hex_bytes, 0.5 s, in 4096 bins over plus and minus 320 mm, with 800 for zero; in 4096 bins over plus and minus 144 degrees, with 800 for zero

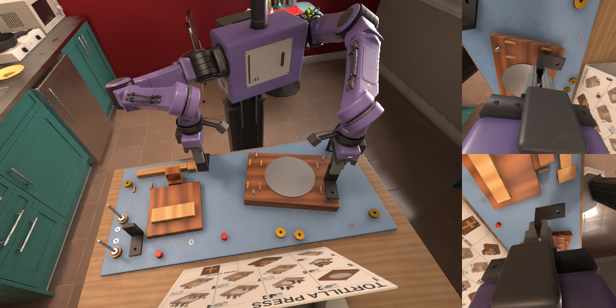R -144 525 448, -1 100 0, -2 0 100, 12. L 259 559 404, 0 100 0, -13 0 -99, 12. Base. Camera 709, -7 76 65, 100 9 0

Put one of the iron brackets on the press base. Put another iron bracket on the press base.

4E88E283D803800849FEB800800800800800800FEB800800800
